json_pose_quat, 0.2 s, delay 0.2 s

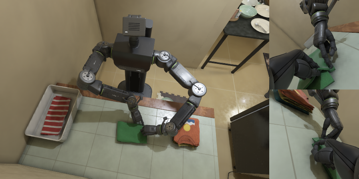R 455 114 871, 0 0 -100, 80 60 0, 0, tips 28 66 79, 24 92 102, 4 34 54, -9 31 50, -19 31 46. L 529 164 895, 5 -38 -93, -12 92 -38, 0, tips 13 -33 106, 20 -44 106, 2 -44 106, -11 -38 103, -24 -40 92. Base. Camera 760 122 1909, -46 -7 -89, -18 98 2
{"right": {"position": [0.455, 0.114, 0.871], "rotation": [0.001, 0.446, 0.895, 0.001], "gripper": 0.000, "thumb": [0.028, 0.066, 0.079], "index": [0.024, 0.092, 0.102], "middle": [0.004, 0.034, 0.054], "ring": [-0.009, 0.031, 0.050], "little": [-0.019, 0.031, 0.046]}, "left": {"position": [0.529, 0.164, 0.895], "rotation": [0.013, -0.062, 0.979, -0.193], "gripper": 0.000, "thumb": [0.013, -0.033, 0.106], "index": [0.020, -0.044, 0.106], "middle": [0.002, -0.044, 0.106], "ring": [-0.011, -0.038, 0.103], "little": [-0.024, -0.040, 0.092]}, "base": [0.000, 0.000, 0.000]}

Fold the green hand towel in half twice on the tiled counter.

{"right": {"rotation": [0.000, 0.446, 0.895, -0.001], "thumb": [0.027, 0.066, 0.079], "index": [0.024, 0.091, 0.103]}, "left": {"position": [0.531, 0.173, 0.895], "thumb": [0.015, -0.057, 0.096], "index": [0.017, -0.031, 0.101], "middle": [0.004, -0.038, 0.103]}}
